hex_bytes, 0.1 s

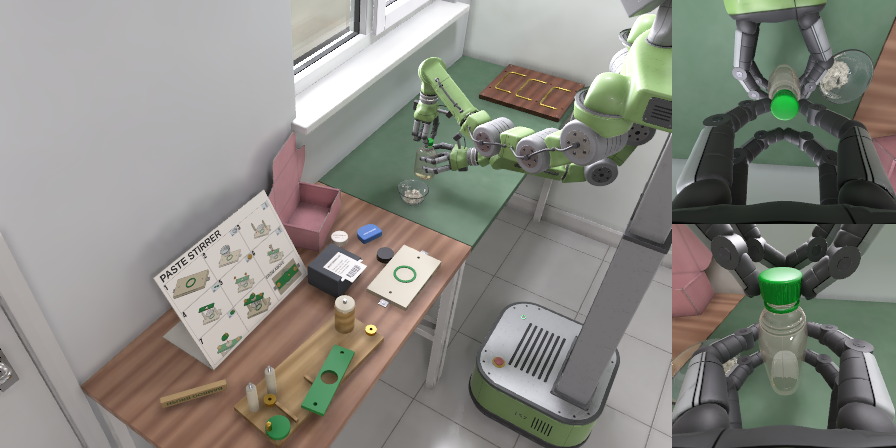R 317 1174 1657, -86 32 39, 41 0 91, 40, tips 18 -28 146, 18 28 146, -18 28 146, -18 -28 146. L 301 1101 1666, 0 100 0, -51 0 -86, 24, tips 18 21 146, 18 -20 146, -18 -6 141, -18 6 141. Base. Camera 1275, 0 67 75, 100 0 0

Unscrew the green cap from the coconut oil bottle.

800800800800800800CBD8008008008008008008008008008008008008068338008047FE527ECB800800800800800800800800800800800800800800800
